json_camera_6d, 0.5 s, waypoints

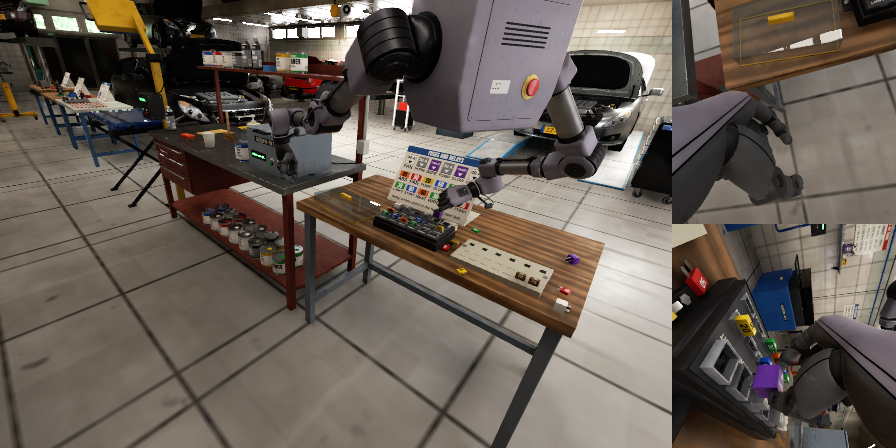R 423 -58 1295, -55 40 73, -76 13 -64, 11, tips 15 29 124, 22 65 125, 5 45 63, -12 43 56, -28 40 51. L -193 -180 1242, -14 98 -13, -34 -18 -92, 24, tips 15 -20 124, 23 -73 125, 5 -44 74, -11 -40 66, -27 -38 59. Base. Camera 631, 4 -89 -46
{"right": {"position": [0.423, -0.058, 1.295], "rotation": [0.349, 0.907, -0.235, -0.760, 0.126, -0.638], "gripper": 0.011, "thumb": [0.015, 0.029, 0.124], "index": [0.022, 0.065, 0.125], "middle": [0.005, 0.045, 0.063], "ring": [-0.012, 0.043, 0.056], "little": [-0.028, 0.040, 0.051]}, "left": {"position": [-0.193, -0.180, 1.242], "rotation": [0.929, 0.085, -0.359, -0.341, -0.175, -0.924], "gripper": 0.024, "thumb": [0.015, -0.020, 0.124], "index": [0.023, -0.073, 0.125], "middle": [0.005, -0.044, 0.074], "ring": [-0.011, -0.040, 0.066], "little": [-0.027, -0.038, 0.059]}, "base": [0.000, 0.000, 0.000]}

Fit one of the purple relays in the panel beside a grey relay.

{"right": {"position": [0.421, -0.048, 1.303], "rotation": [0.343, 0.909, -0.238, -0.757, 0.117, -0.643], "gripper": 0.000, "thumb": [0.020, 0.052, 0.116], "index": [0.020, 0.041, 0.115], "middle": [0.005, 0.045, 0.063], "ring": [-0.012, 0.042, 0.056], "little": [-0.027, 0.040, 0.051]}, "left": {"position": [-0.192, -0.181, 1.241], "rotation": [0.933, 0.082, -0.349, -0.332, -0.172, -0.927], "gripper": 0.024, "thumb": [0.014, -0.019, 0.124], "index": [0.023, -0.073, 0.125], "middle": [0.005, -0.044, 0.075], "ring": [-0.011, -0.040, 0.067], "little": [-0.027, -0.038, 0.059]}, "base": [0.000, 0.000, 0.000]}
